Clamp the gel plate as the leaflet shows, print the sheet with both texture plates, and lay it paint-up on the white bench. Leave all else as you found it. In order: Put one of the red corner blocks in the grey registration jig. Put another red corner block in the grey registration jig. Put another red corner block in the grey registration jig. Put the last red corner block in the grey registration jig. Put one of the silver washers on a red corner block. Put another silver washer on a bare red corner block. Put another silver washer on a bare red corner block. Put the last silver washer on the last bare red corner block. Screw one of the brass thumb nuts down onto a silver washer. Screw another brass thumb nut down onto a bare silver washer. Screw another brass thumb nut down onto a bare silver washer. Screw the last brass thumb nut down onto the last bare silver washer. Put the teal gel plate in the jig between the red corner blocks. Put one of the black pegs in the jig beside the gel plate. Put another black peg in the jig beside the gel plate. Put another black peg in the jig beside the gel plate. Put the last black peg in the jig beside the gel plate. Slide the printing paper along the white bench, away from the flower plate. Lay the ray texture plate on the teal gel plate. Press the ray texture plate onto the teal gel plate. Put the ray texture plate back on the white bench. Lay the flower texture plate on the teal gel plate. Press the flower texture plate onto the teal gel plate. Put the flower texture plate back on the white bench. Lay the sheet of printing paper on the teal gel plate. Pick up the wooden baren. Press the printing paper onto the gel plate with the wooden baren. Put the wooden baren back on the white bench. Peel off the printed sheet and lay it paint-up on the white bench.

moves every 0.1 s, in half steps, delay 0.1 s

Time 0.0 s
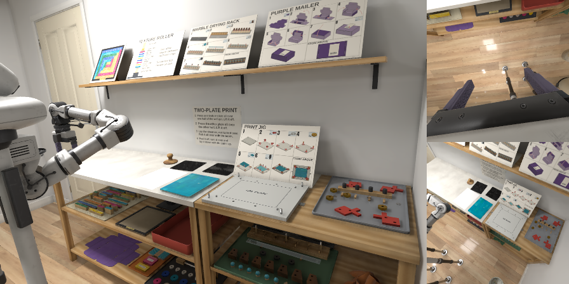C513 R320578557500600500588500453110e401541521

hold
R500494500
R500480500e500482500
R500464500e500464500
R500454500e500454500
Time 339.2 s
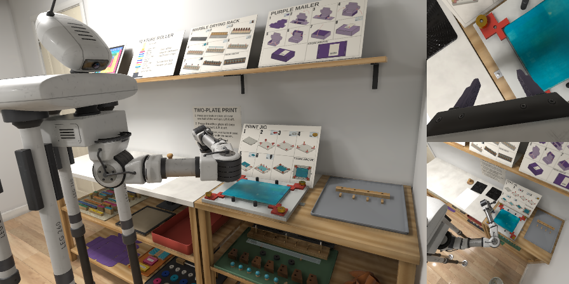C513 R490612558527594522562500421080e506567459

R403502554e490500587
R403502554501498499500e485494592
R403500554501498499500e479492594
R403500554501498499500e474494594
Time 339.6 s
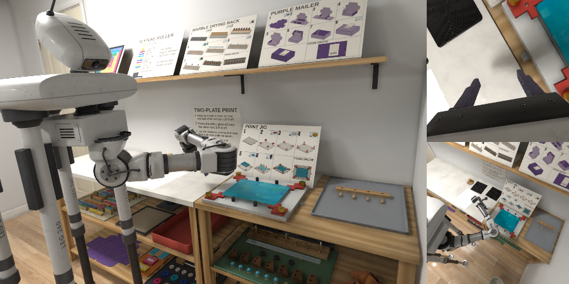C513 R472612568528593523563500422080e503566478

R403500554501498499500
R403500554501498499500
R403500554501498499500e454496594
R403500554503496497500e447494589
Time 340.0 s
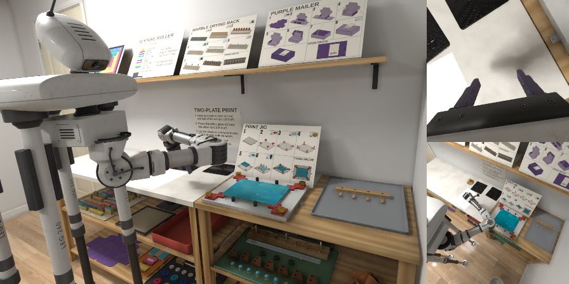C513 R451612580529593524564500423080e494566499

R404500556e443496588
R404500556e436496583
R403502554501498499500e430500580
R403498554503498497500e428492575
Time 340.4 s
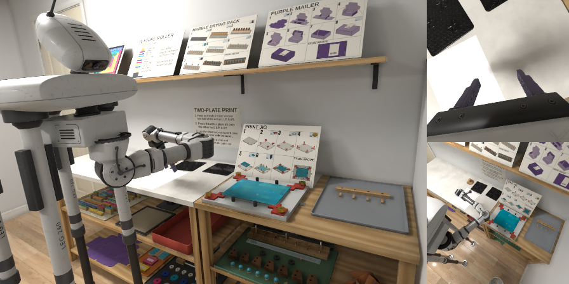C513 R430612592530592526565500424080e480564517

R401504553503496497500
R404500553
R410500550501498499500e418492556
R443502533501498499500
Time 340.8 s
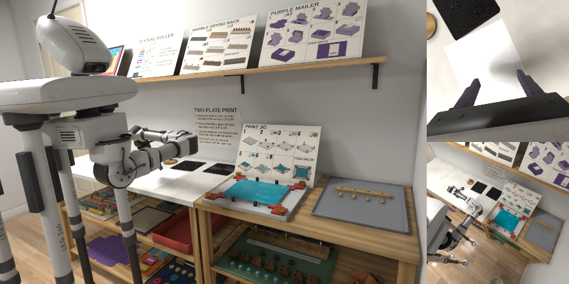C513 R410612603531591527566499425080e463564531

hold
R501502501
hold
hold
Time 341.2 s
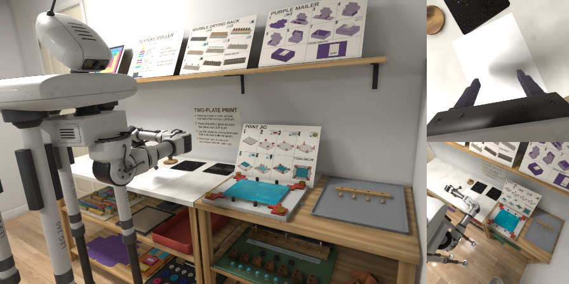C513 R407612605531591528567500425080e460564533

hold
hold
hold
R518534516
R533568532
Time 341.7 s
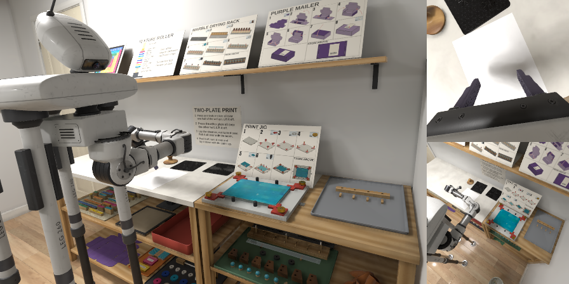C513 R410617607531591528567500425080e460565533

R535574530
R524558522501500499500e499526499
R512542513e497516500
R504530504e501508499
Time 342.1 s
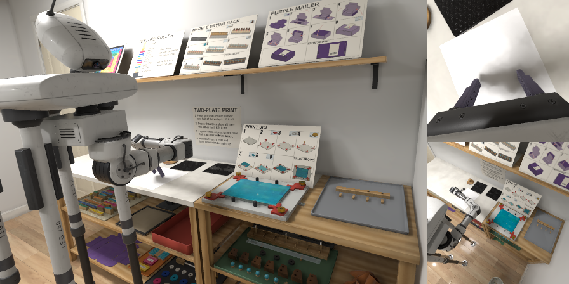C513 R414627611532590528566500425080e460571532

R500516500e501506499
hold
hold
hold
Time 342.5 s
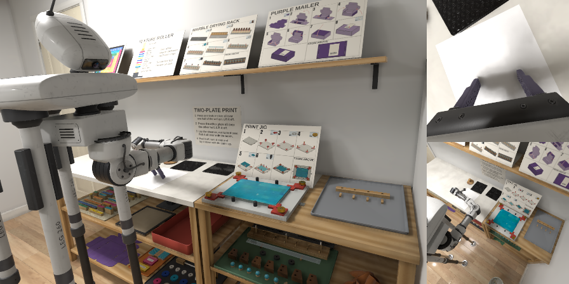C513 R414628611533590528567499425080e460571532

R469510505
R436512511500498503500
R418514515500496503500
R418514515500496503500e436504528
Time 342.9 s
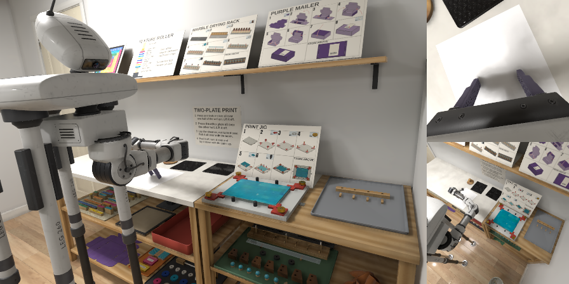C513 R402628614532590529567499426080e452572536

R418514515500496503500e436500525
R418514515500496503500e437502521
R416514514500496503500
R416514514500494503500
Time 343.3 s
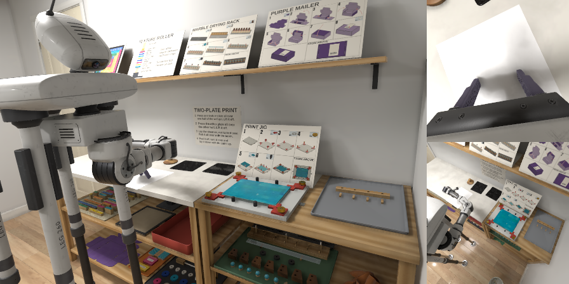C513 R386628617532590530569500428080e438571541

R418514515
R423514512500496503500
R449514507
R477514502
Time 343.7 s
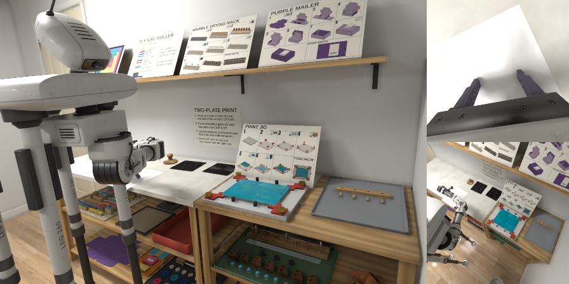C513 R374628619531590530571500429080e425572544

hold
hold
R494504500e503494500
R494494500
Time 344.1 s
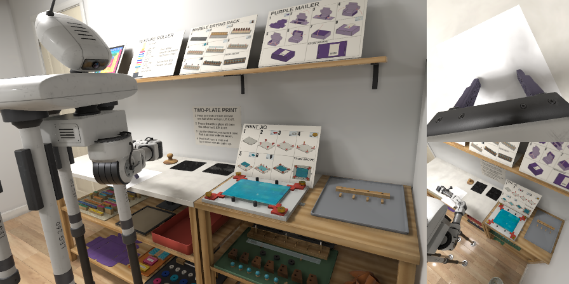C513 R374628619531590530571500429080e425571544

R497482500
R503470500
R524454502500500500500
R549442503
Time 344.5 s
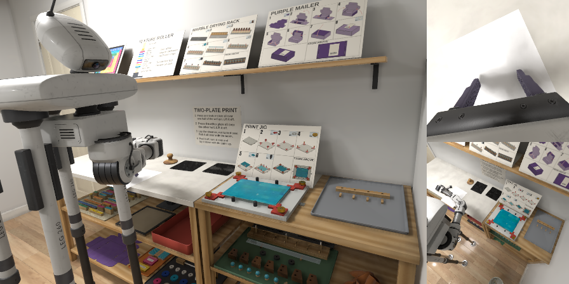C513 R375622620530590530571500430080e427569544

R581456503e565478490
R602482502500502500500e582484482
R612494504
R613496503
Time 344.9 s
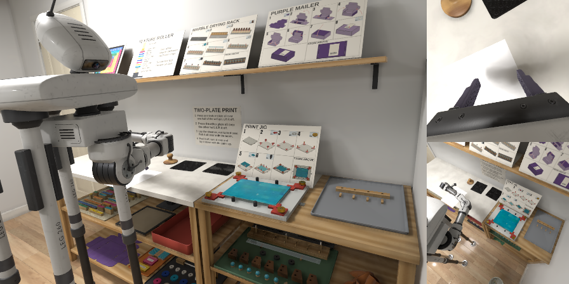C513 R395617620530590530570500429080e443565540

R613492505500502500500
R612496504e570494469
R613494503500502500500e567494466
R613494503500502500500e563498465
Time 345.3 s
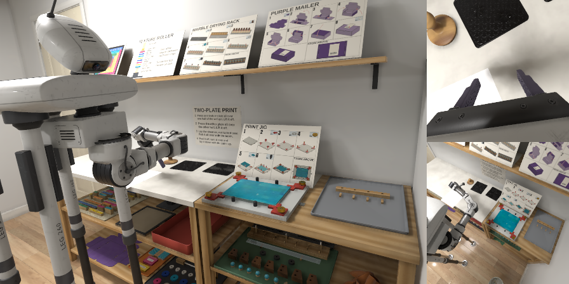C513 R422615621530590530569501428080e459565533

R612498504e557498465
R613496505500502500500e550496469
R614492504e546496467
R613494503500502500500e543496467
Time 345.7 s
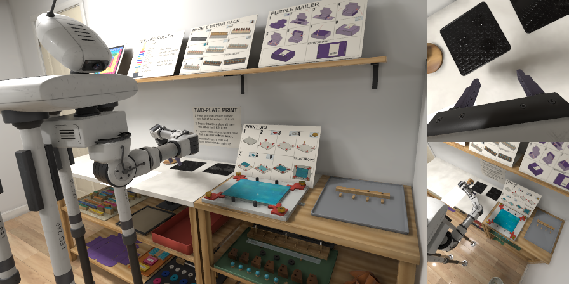C513 R443614622530591529569500427080e471565526

R612494504
R610500502499502499500
R614492504
R613496503500502500500
